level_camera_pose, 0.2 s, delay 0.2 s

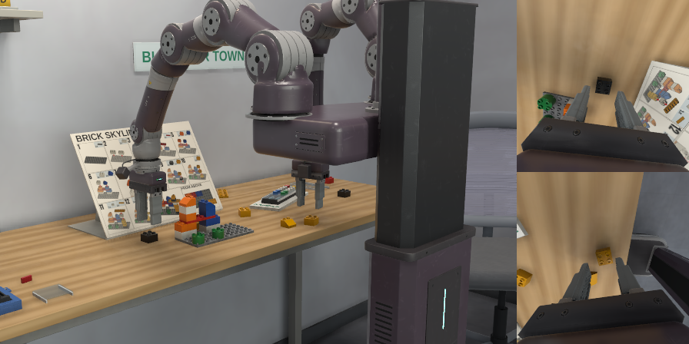R 142 418 1694, 0 100 0, 85 1 -53, 46. L -283 418 1543, -1 100 0, -73 -1 68, 47. Base. Camera 1261, 0 19 98, 100 1 0
R536605674500600500585501447046 L429604636499600500427499568047 B500500500

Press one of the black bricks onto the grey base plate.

R536610673500600500586500449046 L429611636500600500426500567047
